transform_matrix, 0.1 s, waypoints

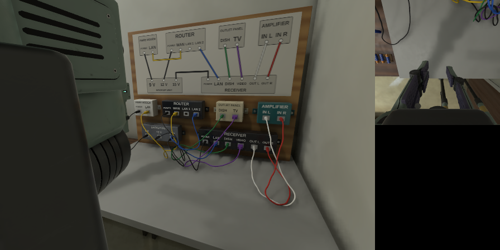R 521 201 982, 1 0 -100, 0 -100 0, 40. Base. Camera 80 -220 1130, 90 35 -25, 35 -94 -2
matrix: 1.000 0.000 0.008 0.521 0.000 -1.000 0.000 0.201 0.008 0.000 -1.000 0.982; gripper: 0.040
base: 0.000 0.000 0.000

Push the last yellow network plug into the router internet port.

matrix: 1.000 -0.004 0.014 0.520 -0.004 -1.000 0.001 0.200 0.014 -0.001 -1.000 0.970; gripper: 0.041
